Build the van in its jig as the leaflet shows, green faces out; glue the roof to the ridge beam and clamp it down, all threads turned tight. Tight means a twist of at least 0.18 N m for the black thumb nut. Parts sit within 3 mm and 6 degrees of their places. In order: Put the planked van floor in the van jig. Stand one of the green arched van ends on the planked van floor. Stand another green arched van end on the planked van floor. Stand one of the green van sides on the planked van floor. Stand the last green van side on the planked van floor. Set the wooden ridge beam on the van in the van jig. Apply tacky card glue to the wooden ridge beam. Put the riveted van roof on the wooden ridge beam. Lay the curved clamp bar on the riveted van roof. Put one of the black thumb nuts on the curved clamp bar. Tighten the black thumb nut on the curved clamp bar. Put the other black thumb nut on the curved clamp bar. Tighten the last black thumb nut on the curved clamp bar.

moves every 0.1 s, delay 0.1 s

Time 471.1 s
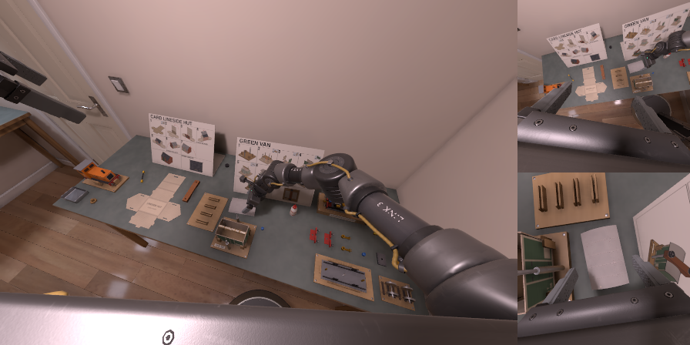C550 R483692361456589508518500598098e550591320 L411541325507586551576528442110e365490242

hold
hold
R500512500
R499523500500499500500
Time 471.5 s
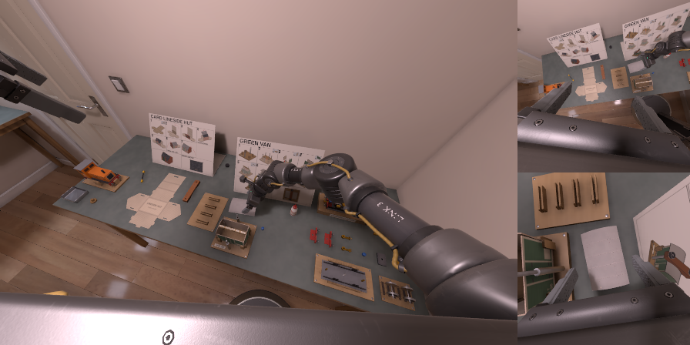C550 R483692361456589508518500598098e549592319 L411541325507586551576528442110e365490242

R499526499
R500521500
R500515500
R500509500501500500497
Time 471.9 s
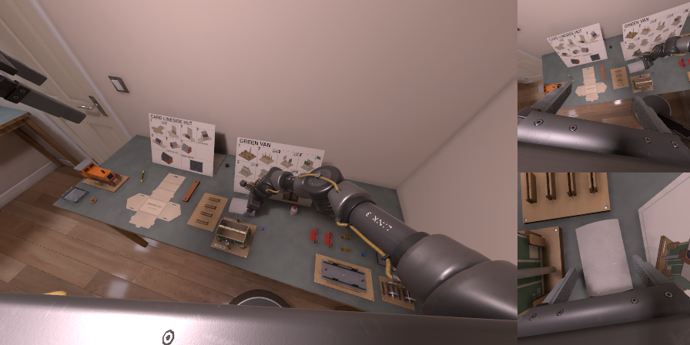C550 R483701361456589508517500599098e544599315 L411541325507586551576528442110e365490242

R501504500
R501501500500500500497
hold
R500500500500500500497
